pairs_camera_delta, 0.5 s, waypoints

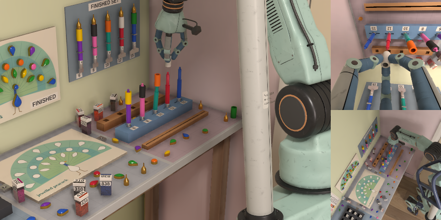R 10 -162 1643, -7 83 55, -93 14 -34, 12, tips 0 -14 146, 12 7 146, -13 7 146. Camera 733, 2 -91 -41

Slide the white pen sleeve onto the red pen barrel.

position x=-1 y=+19 z=+9 rotation rx=-0.6 ry=+0.4 rz=-0.9 grip=-12 thumb thumb_x=+0 thumb_y=+9 thumb_z=-4 index index_x=-12 index_y=-5 index_z=-6 middle middle_x=+12 middle_y=-7 middle_z=-7
